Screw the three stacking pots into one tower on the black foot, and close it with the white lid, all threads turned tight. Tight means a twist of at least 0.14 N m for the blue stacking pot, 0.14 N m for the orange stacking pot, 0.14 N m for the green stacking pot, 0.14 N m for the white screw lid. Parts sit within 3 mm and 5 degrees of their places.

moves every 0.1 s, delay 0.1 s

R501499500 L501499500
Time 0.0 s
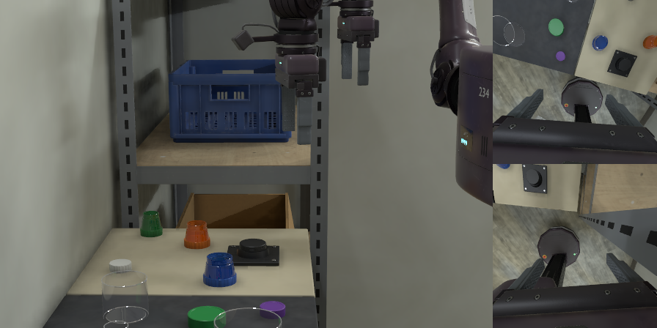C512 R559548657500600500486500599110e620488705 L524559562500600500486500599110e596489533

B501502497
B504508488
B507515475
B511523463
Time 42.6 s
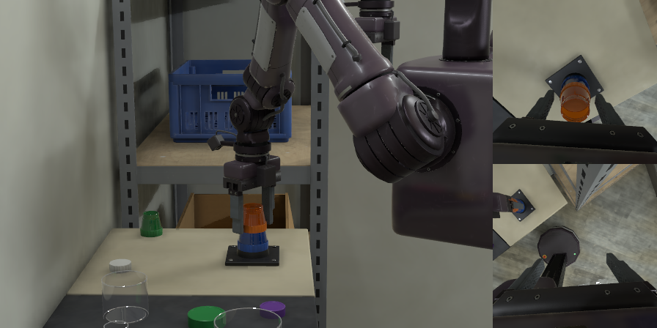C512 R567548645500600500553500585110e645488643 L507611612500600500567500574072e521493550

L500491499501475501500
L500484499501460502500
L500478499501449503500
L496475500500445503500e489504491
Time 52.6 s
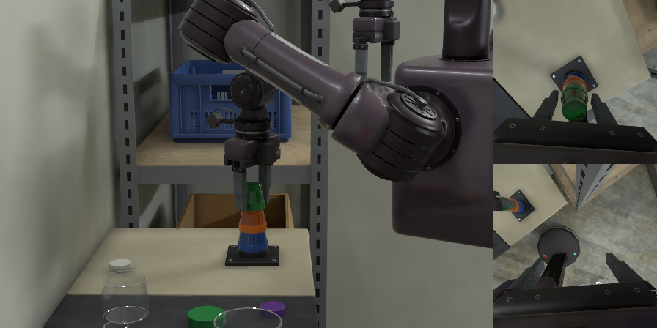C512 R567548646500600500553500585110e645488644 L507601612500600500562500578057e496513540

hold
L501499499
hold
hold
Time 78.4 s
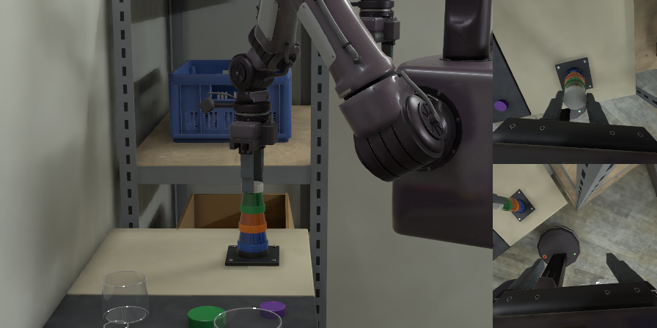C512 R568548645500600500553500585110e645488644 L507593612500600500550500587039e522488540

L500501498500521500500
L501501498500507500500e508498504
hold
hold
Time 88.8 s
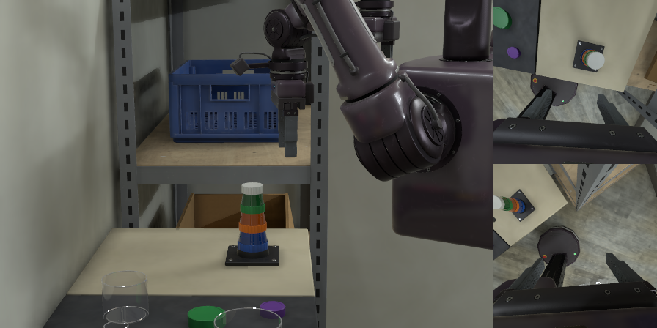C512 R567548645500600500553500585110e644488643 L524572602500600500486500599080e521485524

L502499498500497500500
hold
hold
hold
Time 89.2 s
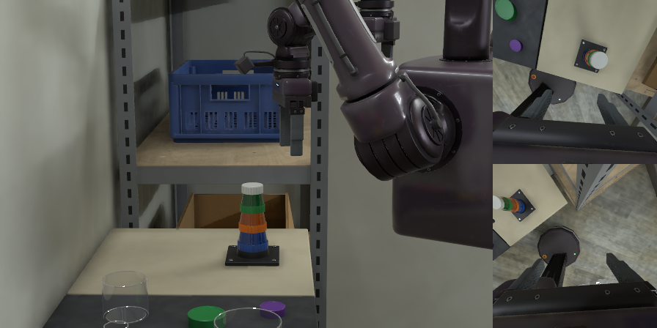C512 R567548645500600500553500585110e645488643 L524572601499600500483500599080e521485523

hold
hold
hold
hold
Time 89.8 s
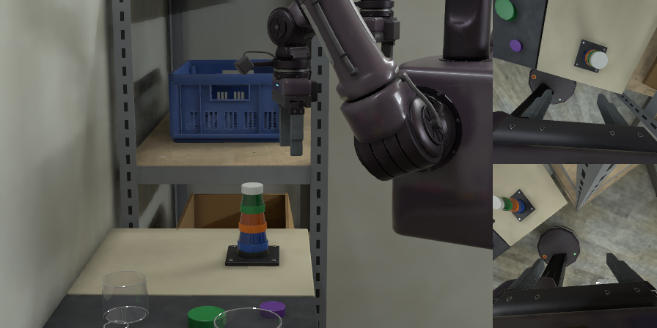C512 R567548645500600500553500585110e645488643 L524572601500600500484500599080e521485524

done
